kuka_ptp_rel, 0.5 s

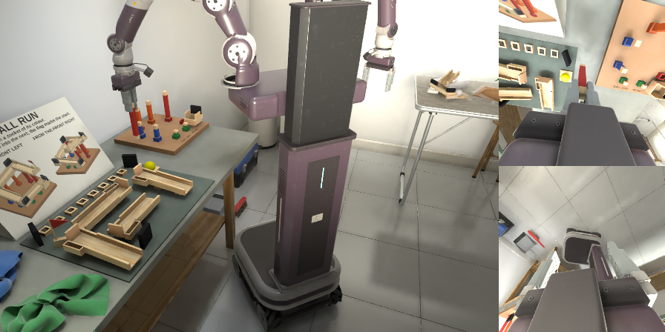R joints 83 6 31 127 -1 16 -13, 88 -434 221, 0 0 -100, -93 -36 0, 94. L joints 63 23 29 94 -2 35 -16, 236 540 224, -1 2 -100, 72 -70 -2, 15. Torso joints 727. Base. Camera -1008 606 690, 79 -33 -52, -39 -92 0

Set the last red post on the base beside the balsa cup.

L: PTP_REL {A1 -16.47, A2 -4.46, A3 0.24, A4 3.78, A5 -0.11, A6 0.57, A7 16.55}
L: GRIP(0.3)
